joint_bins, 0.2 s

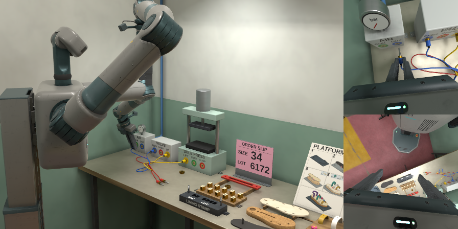R joints 137 25 -83 109 -40 98 -88, 358 -55 602, 0 0 -100, 0 100 0, 128. L joints 90 27 121 88 -65 -60 84, 439 788 60, 33 20 -93, 52 -85 0, 14. Torso joints 755. Base. Camera 82 -1548 832, 24 94 -23, 97 -25 0

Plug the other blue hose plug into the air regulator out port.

128 128 128 128 128 128 128 255 127 128 128 126 127 129 130 1 128 128 128 128
